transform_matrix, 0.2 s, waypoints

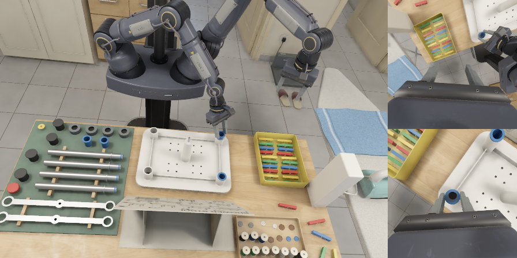R 351 308 93, 33 26 -91, 63 -78 0, 37. L 358 501 381, 0 0 -100, -44 -90 0, 66. Base. Camera 1086 65 1061, -61 10 -79, 0 99 13
right matrix: 0.703 0.630 0.330 0.351 0.573 -0.777 0.262 0.308 0.421 0.005 -0.907 0.093; gripper: 0.037
left matrix: 0.898 -0.440 0.001 0.358 -0.440 -0.898 -0.004 0.501 0.002 0.003 -1.000 0.381; gripper: 0.066
base: 0.000 0.000 0.000

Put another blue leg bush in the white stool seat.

right matrix: 0.703 0.630 0.330 0.351 0.572 -0.777 0.263 0.308 0.421 0.004 -0.907 0.082; gripper: 0.022
